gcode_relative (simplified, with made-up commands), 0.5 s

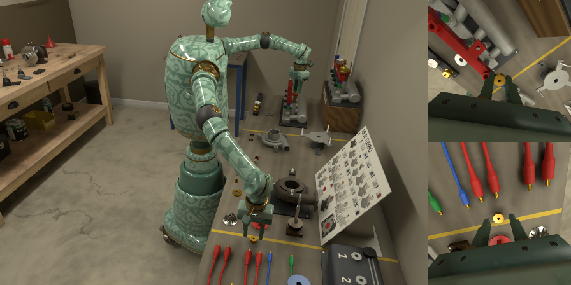R 279 -754 39, -1 0 -100, -99 13 1, 41. L 509 157 204, 0 0 -100, 48 -87 0, 23. Base. Camera 222 -1550 851, -8 86 -50, 100 10 0

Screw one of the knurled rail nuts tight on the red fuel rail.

T2 G91 G1 X13.0 Y112.7 Z21.8 A0.1 B-0.1 C38.2 S0.5
